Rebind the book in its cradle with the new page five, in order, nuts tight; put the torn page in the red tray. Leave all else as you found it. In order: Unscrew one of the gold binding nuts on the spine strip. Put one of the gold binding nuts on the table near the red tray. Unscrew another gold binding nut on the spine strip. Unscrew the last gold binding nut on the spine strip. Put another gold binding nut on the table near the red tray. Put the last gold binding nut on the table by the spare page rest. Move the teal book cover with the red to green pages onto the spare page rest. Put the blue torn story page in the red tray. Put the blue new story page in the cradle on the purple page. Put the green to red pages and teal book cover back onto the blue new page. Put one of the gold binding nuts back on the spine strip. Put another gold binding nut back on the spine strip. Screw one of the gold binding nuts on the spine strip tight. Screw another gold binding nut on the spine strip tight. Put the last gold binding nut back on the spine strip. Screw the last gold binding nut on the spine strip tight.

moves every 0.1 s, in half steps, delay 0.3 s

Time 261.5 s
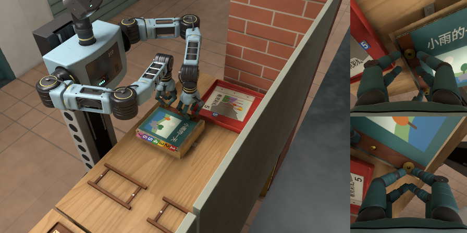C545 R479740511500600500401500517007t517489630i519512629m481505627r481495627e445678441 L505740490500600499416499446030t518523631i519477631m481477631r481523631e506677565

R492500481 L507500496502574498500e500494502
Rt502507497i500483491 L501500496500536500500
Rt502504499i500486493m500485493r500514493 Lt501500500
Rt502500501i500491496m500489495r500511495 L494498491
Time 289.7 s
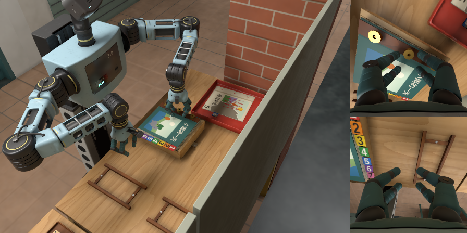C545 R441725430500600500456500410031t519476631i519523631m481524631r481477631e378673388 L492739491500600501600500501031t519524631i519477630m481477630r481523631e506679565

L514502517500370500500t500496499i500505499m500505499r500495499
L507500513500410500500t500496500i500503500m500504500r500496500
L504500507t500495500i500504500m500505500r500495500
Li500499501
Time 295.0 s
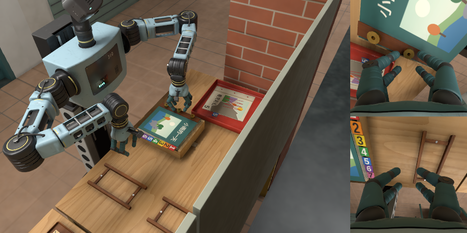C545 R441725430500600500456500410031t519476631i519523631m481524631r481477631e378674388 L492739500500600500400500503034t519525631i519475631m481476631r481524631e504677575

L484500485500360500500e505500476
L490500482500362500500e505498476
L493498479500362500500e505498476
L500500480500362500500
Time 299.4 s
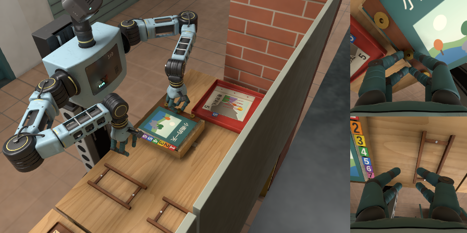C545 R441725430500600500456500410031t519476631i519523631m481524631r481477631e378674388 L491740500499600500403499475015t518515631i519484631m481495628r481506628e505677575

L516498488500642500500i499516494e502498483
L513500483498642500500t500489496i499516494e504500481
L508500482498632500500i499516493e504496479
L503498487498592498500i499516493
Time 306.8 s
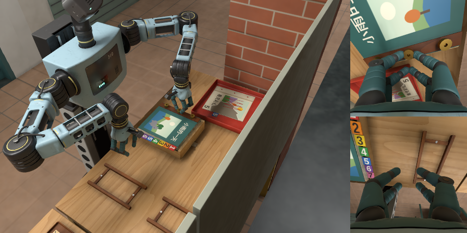C545 R441725430500600500456500410031t519476631i519523631m481524631r481477631e378674388 L496740497500600500454500589015t519515631i519484631m481495628r481507628e505676573

L500498500
hold
hold
Lt500495499i500509497m500503499r500496499
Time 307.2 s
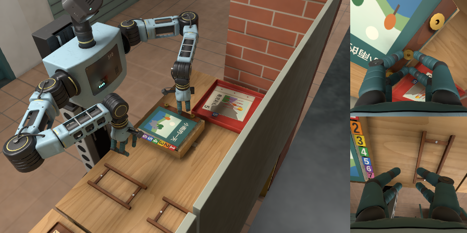C545 R441725430500600500456500410031t519476631i519523631m481524631r481477631e378674388 L497740496500600501493499600015t519515631i519484631m481495628r481507628e505676571

L499496504500496500500t500501500i500501500m500501500r500499500
L499496504500486500500t500502500i500498500m500498500r500502500
L497494507500470500500t500504500i500496500m500496500r500504500
L495496513500432500500t500509500i500491499m500487501r500512501
L492498518500396500500m500485502r500513502
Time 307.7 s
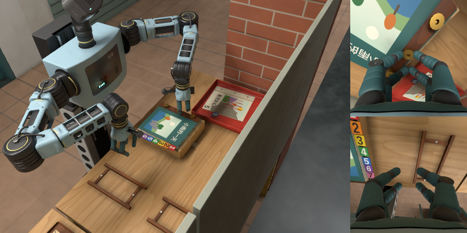C545 R441725430500600500456500410031t519476631i519523631m481524631r481477631e378674388 L497740496500600501491499600018t519517631i519483632m481494628r481508628e505676571

L488500519500372500500t500505500i500495499m500487502r500512502
L483500518500364500500t500501500i500499500m500492502
L481500514500362500500m500495501r500505501e498500509
L480498511500362500500e498496509
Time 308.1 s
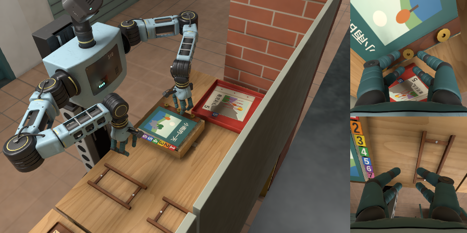C545 R441725430500600500456500410031t519476631i519523631m481524631r481477631e378674388 L496739498500600500438500578035t519525631i519474631m481480630r481520630e505676574

L477498505500362500500e500496502
L476500501500362500500e502500498
L476500495500362500500e503504487
L479500490500360500500e504504483
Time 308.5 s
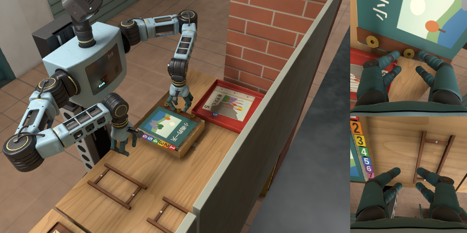C545 R441725430500600500456500410031t519476631i519523631m481524631r481477631e378674388 L493739500500600500401500514034t519525631i519475631m481476631r481524631e504676575

L482498485500360500500e504504483
L486498483500362500500e505500478
L490498482500362500500e505500476
L494498481500362500500e505502476
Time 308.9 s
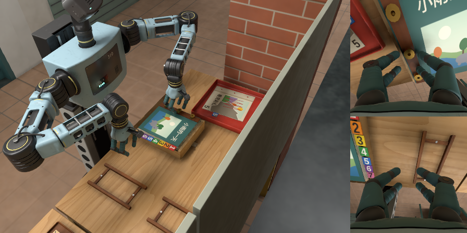C545 R441725430500600500456500410031t519476631i519523631m481524631r481477631e378674388 L489739499500600500426500432034t519525631i519475631m481475631r481525631e505677574

L498500480500362500500e503504477
L504500481500362500500e504504479
L508500482500362500500e502502481
L513500483500362500500
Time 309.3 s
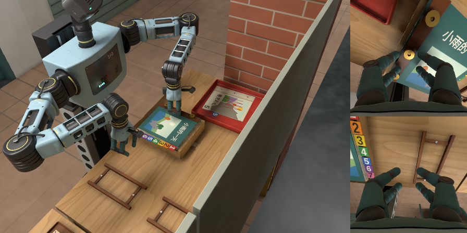C545 R441725430500600500456500410031t519476631i519523631m481524631r481477631e378674388 L488739495500600500505500400034t519525631i519475631m481475631r481525631e506677569

L515498486500362500500
L517498492500362500500i500502500r500499500
L520500498500362500500t500494499i500509498m500508498r500492498
L521500502500362500500t500499500i500502500m500501500r500499500
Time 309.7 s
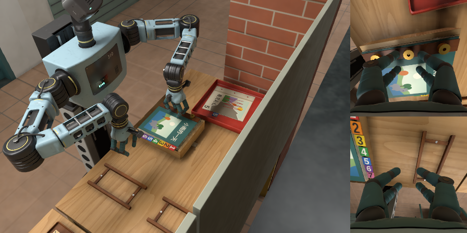C545 R441725430500600500456500410031t519476631i519523631m481524631r481477631e378674388 L490739491500600501586500449034t519525631i519475631m481475631r481525631e506678565

L520502506500362500500t500492498i500512496m500511497r500489497e500498508
L519502510500362500500t500495501i500504501m500503501r500496501
L516502515500362500500t500491501i500503501m500508501r500492501
L514500517500370500500t499500500i500503499m500501500r500498500
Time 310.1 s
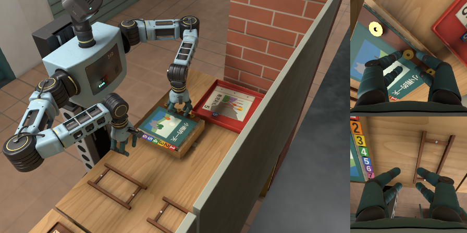C545 R441725430500600500456500410031t519476631i519523631m481524631r481477631e378674388 L493739491500600500597500523027t519522631i519479631m481479630r481521630e506679566

L509500514500410500500t500494496i500515494m500512495r500488495
L504500507502456500500t500487493i500525488m500520489r500480489
Lt500487493i500526487m500520489r500481489
Lt500484494i500528486m500516492r500484492
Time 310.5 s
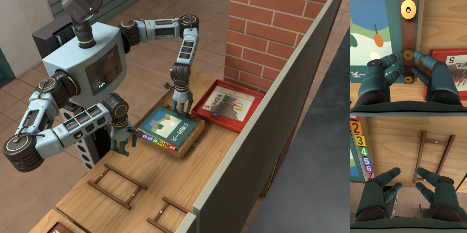C545 R441725430500600500456500410031t519476631i519523631m481524631r481477631e378674388 L497740493499600500543500590017t518516630i519483631m481487629r481512629e506679569

hold
L498498502500508500500
L495498495500550500500
L490500490498598500500
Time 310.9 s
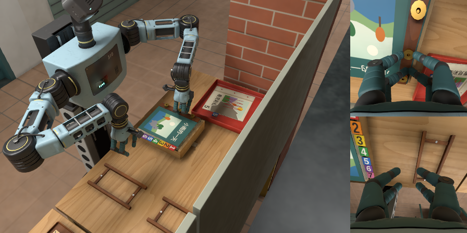C545 R441725430500600500456500410031t519476631i519523631m481524631r481477631e378674388 L497740493500600501538499593014t519515629i519484630m481494626r481505626e506679569

L485500487498628500500e503492485
L479498490500638500500
L478498495500642498500
L475498499500642498500
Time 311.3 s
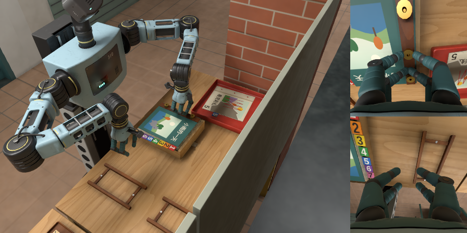C545 R441725430500600500456500410031t519476631i519523631m481524631r481477631e378674388 L496740492499600500570500572014t519515630i519484630m481494627r481505627e506679568

L477498505498642500500
L477498509500642500500
L481500514500642500500
L482500518500640500500e500492510
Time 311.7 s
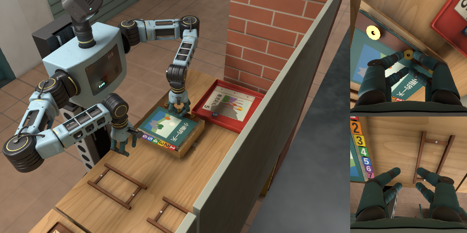C545 R441725430500600500456500410031t519476631i519523631m481524631r481477631e378674388 L492740491501600501600499491014t519515630i519484630m481494627r481505627e506678565

L486498521500640500500
L491498524500640500500
L495498526500642500500
L502498526500642500500
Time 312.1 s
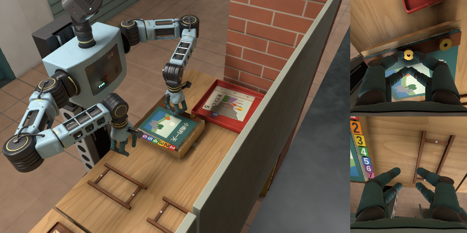C545 R441725430500600500456500410031t519476631i519523631m481524631r481477631e378674388 L488740493501600500555500416014t519515630i519485630m481494627r481505627e506678566

L506498525500642500500e497496523
L511500522500640500500e493494524
L514500519500640500500e496496517
L518498517500640500500e496496517
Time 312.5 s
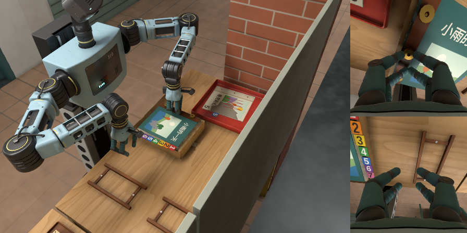C545 R441725430500600500456500410031t519476631i519523631m481524631r481477631e378674388 L488740497500600500469500405014t519515630i519485630m481494627r481505627e505677570

L521498510500642500500e498498511
L522498505500642500500e499498504
L523498501500642498500e500498498
L521500495498640498500e500496498
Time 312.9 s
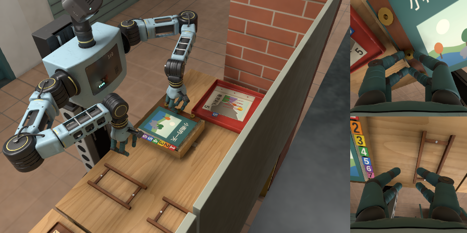C545 R441725430500600500456500410031t519476631i519523631m481524631r481477631e378674388 L491740500500600500407500464014t519515630i519485630m481494627r481505627e505677574

L519500492498640500500
L516498488500642500500
L513498483500642498500
L508498482500634498500
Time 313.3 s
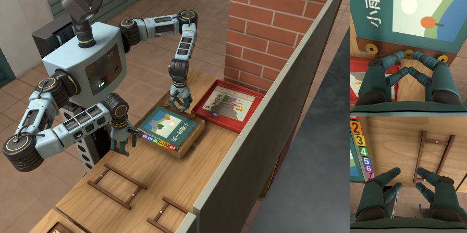C545 R441725430500600500456500410031t519476631i519523631m481524631r481477631e378674388 L495740499499600500414500551014t519515630i519485630m481494627r481505627e504676575

L504498489500592500500
L501498496500544500500
hold
hold
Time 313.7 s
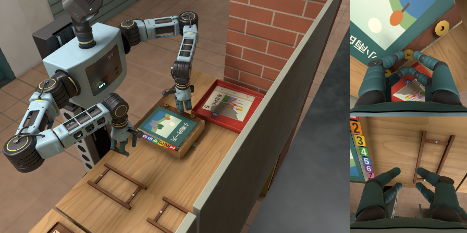C545 R441725430500600500456500410031t519476631i519523631m481524631r481477631e378674388 L497740496500600501487499599014t519515630i519485630m481494627r481505627e505676571

hold
Lt500492497i500515494m500508496r500492496
L498498502500498500500t500501500i500501500m500501500r500499500
L497496505500488500500t500502500i500498500m500498500r500502500
L497494507500472500500t500501500i500500499m500499500r500501500e499490506
L496496511500444500500t500502500i500498500m500498500r500502500
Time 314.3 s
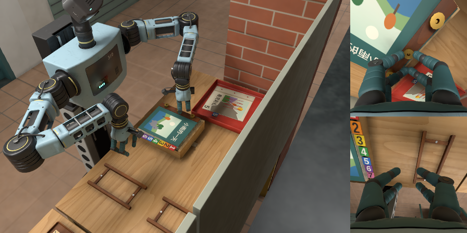C545 R441725430500600500456500410031t519476631i519523631m481524631r481477631e378674388 L497740496500600501492499600015t519515630i519485630m481494627r481505627e505677571

L493498514500418500500t500504500i500496500m500495500r500505500
L491500516500404500500i500494500m500490502r500511502
L489502517500400500500t499497501i500503501m500497504r500504504
L488502513500398500500i500504500m500498503r500502503
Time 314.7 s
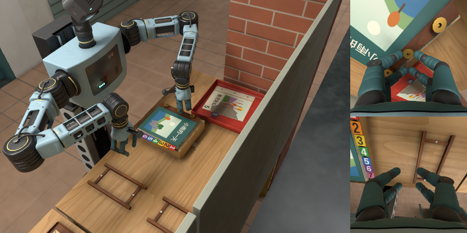C545 R441725430500600500456500410031t519476631i519523631m481524631r481477631e378674388 L497739497500600501475499597020t519518630i519482631m481492627r481507627e505675572

L486502511500402500500
L489502506500432500500t500495500i500505500m500502501r500498501
L495500503500474500500t500500499i500505500r500498500
L503500497500528500500t500495498i500506498m500505498r500495498e501494496
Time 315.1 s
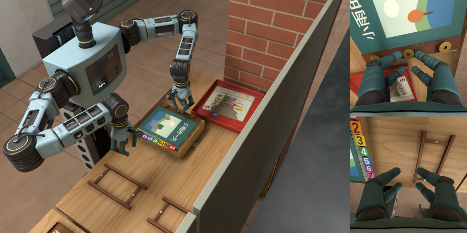C545 R441725430500600500456500410031t519476631i519523631m481524631r481477631e378674388 L495740499500600500423500564020t519518631i519481631m481486630r481514631e505676574

L509500494500572500500t500488495i500517493m500514493r500485493
L510500492500596500500t500481492i500526487m500523487r500476487
L510498490498604500500t500481491i500527486m500521488r500478487
L508498488498604500500t500481491i500527485
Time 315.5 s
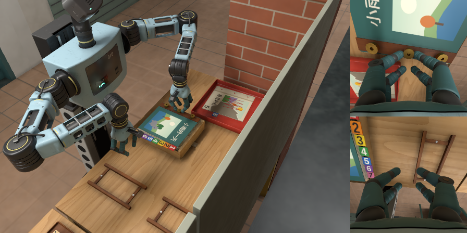C545 R441725430500600500456500410031t519476631i519523631m481524631r481477631e378674388 L495740500499600500411500545018t518517631i519483632m481488631r481512631e504676575

L505498487500600500500
L502498489500568498500i500528485
L499498496500534498500t499482492
hold
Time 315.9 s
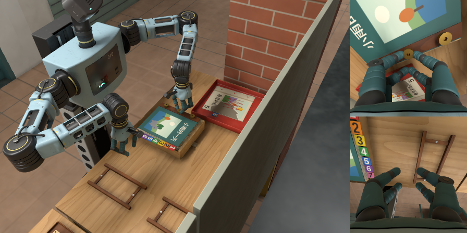C545 R441725430500600500456500410031t519476631i519523631m481524631r481477631e378674388 L497740498499600500454500589014t519515630i519484631m481494628r481505628e505676573

hold
hold
Lt499490496i500515494m500510495r500490495
Lt500499500i500499500m500499500r500499500
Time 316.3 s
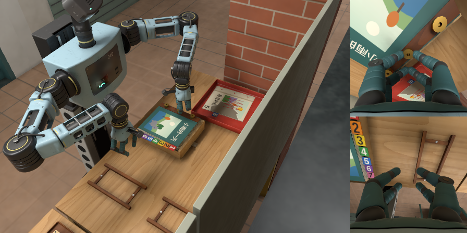C545 R441725430500600500456500410031t519476631i519523631m481524631r481477631e378674388 L497740496500600500483500598014t520515630i519484631m481494628r481505628e505677572

Lt500502500i500498500m500498500r500502500
Lt500504500i500496500m500496500r500504500
Lt500508500i500494500m500490501r500512501
Lt499508500i500494500m500488502r500513502
Lt499503500i500497500m500489502r500512502
Lm500493502
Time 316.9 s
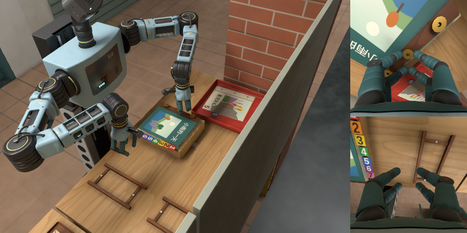C545 R441725430500600500456500410031t519476631i519523631m481524631r481477631e378674388 L497740496500600500483500599020t520517631i519481631m481491628r481507628e505676572

L498496500i500501500m500496501r500505501
L498490500
L498480500e500486500
L498470502
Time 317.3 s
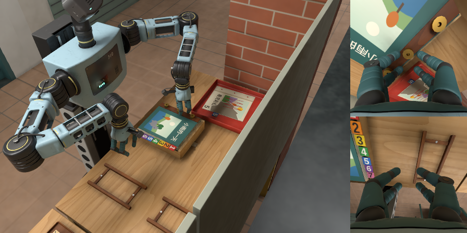C545 R441725430500600500456500410031t519476631i519523631m481524631r481477631e378674388 L497740496500600500483500599031t519523631i519476631m481480630r481520630e505676572

L501460516500478500500
L507454541500440500500
L510458565500406500500m500499500
L512468581500390502500
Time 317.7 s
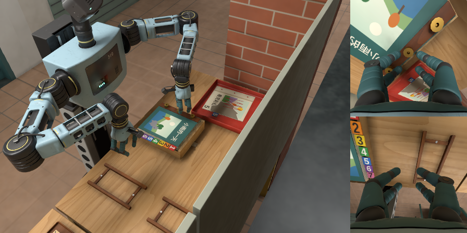C545 R441725430500600500456500410031t519476631i519523631m481524631r481477631e378674388 L497736496500600500482500598030t519523631i519477631m481478631r481523631e505674573

L511480586500384502500
L508484584500384500500
L507486580502384500500e459498575
L505486577502386500500e456500571
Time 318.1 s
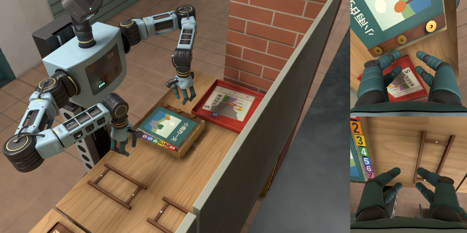C545 R441725430500600500456500410031t519476631i519523631m481524631r481477631e378674388 L499730506500600500439500579030t519523631i519477631m481477631r481523631e502673582

L503488571502390502500e456500563
L504488563500400502500
L504490548500420500500
L501492533502444500500
